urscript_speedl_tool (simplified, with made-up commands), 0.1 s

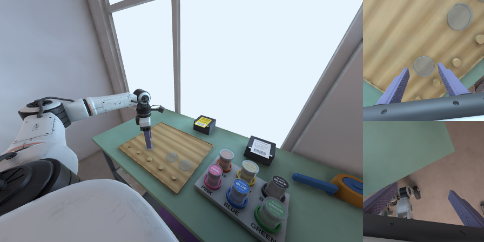R 462 229 -206, 0 100 0, 31 0 -95, 128. L -180 446 521, -1 100 0, 21 0 -98, 72. Base. Camera 501, 0 52 86, 100 0 0

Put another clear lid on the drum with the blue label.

right: speedl(in_tool([0.000, 0.000, 0.000, 0.00, 0.00, 0.00]), a=5)
right: rq_move(0)
left: speedl(in_tool([0.001, 0.001, 0.090, 0.00, 0.00, 0.00]), a=5)
left: rq_move(111)
set_base([0.000, 0.000, 0.00])
